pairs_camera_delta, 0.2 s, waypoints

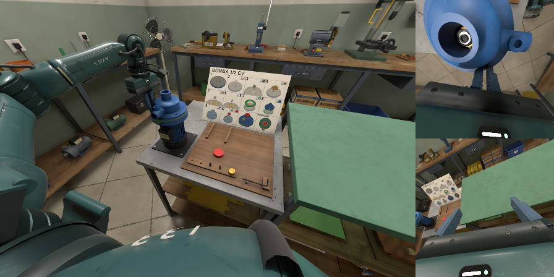R 535 65 -55, 26 -19 95, 92 36 -18, 110. L -232 -132 567, 1 74 67, -48 59 -65, 9. Base. Head 20 42. Camera 494, 0 -74 -67

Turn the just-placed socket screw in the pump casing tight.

R: position x=+0 y=+0 z=+0 | L: position x=+1 y=+0 z=+1 rotation rx=+0.5 ry=+0.4 rz=+0.3 grip=-9 | base forward=+0 left=+0 turn_left=+0.0 | head pan=-0.1 tilt=+0.0
